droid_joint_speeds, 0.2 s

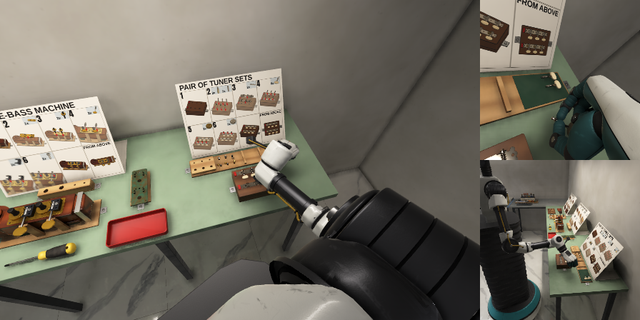R joints -5 28 90 -15 -70 82, 387 -509 57, 11 -9 -99, 33 -94 12, 0, tips 18 37 106, 19 52 108, 7 45 65, -10 42 58, -22 41 52. Torso joints 451. Base. Head -38 52. Camera 50 -52 747, 49 -38 -78, -62 -79 0

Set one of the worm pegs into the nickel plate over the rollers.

[0.22, -0.49, 0.02, -0.51, -0.86, 0.66, 0.99, 0.000, 0.000, 0.000, 0.000, 0.000, 0.000, 0.000, 0.000, 0.000, 0.000, 0.000, 0.000, 0.000, 0.000, 0.000, 0.000, 0.000, 0.000, 0.00, 0.00, 0.00]
